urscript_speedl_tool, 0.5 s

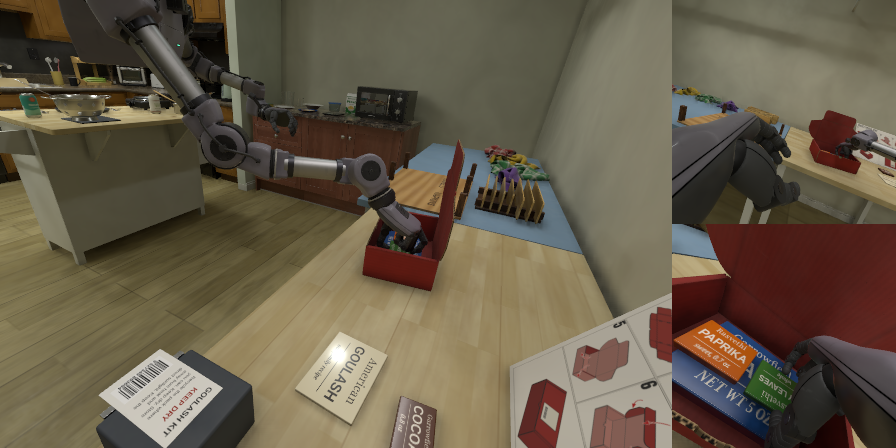R 186 382 647, 0 100 0, 95 0 -30, 31, tips 15 15 113, 24 77 112, 5 45 63, -12 43 56, -28 40 51. L -187 195 1211, 24 50 -83, -96 26 -12, 33, tips 15 -23 124, 23 -71 125, 5 -71 125, -13 -71 122, -33 -72 109. Base. Camera 1241, 3 44 90, 100 -7 0

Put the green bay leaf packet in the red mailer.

speedl(in_tool([0.000, 0.000, 0.003, 0.00, 0.00, 0.00]), a=5) # right
rq_move(176) # right
set_thumb([-0.001, -0.015, 0.001]) # right
set_index([0.002, 0.011, 0.004]) # right
set_middle([0.000, 0.000, 0.000]) # right
set_ring([0.000, 0.000, 0.000]) # right
set_little([0.000, 0.000, 0.000]) # right
speedl(in_tool([0.000, 0.000, 0.000, 0.00, 0.00, 0.00]), a=5) # left
rq_move(166) # left
set_thumb([0.000, 0.000, 0.000]) # left
set_index([0.000, 0.000, 0.000]) # left
set_middle([0.000, 0.000, 0.000]) # left
set_ring([0.000, 0.000, 0.000]) # left
set_little([0.000, 0.000, 0.000]) # left
set_base([0.000, 0.000, 0.000])
